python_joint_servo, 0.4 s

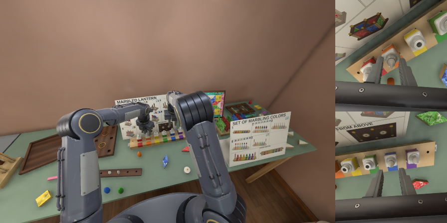R joints -36 49 -45 81 14 61 -1, 545 -158 152, 0 0 -100, -6 -100 0, 29. L joints -16 56 9 74 -29 62 -2, 546 22 100, -1 0 -100, -64 -77 1, 29. Torso joints 574. Base. Camera 56 -18 734, 72 -16 -67, -21 -98 0
right.servo_j([-0.630, 0.857, -0.790, 1.409, 0.245, 1.072, -0.016])
right.gripper.move(0.029)
left.servo_j([-0.283, 0.971, 0.152, 1.287, -0.505, 1.089, -0.030])
left.gripper.move(0.029)
torso.move(0.574)
base.move(0.000, 0.000, 0.000)

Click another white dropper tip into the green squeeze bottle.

right.servo_j([-0.630, 0.856, -0.790, 1.410, 0.244, 1.072, -0.016])
left.servo_j([-0.288, 0.926, 0.160, 1.285, -0.493, 1.135, -0.042])
